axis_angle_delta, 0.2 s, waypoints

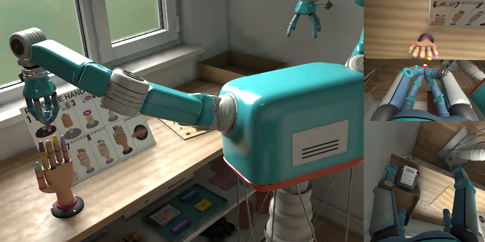R 437 -324 328, 0 0 -100, 0 100 0, 126, tips 0 -73 123, 72 0 123, 0 72 123, -72 0 123. L 136 720 313, -4 1 -100, 93 -37 -4, 0, tips 0 6 121, 6 0 122, 0 -6 122, -7 0 121. Base. Camera -935 692 797, 84 -28 -46, -35 -93 -7

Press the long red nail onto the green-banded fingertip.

right position: 0.0 0.0 0.0
left position: -0.3 0.7 -2.0; rotation: 0.96 0.18 -0.19 0.3; thumb: 0.0 -2.8 -2.6; index: -3.9 -0.1 -4.5; middle: 0.0 4.0 -4.7; ring: 3.9 -0.1 -4.6
base: 0.0 0.0 0.0
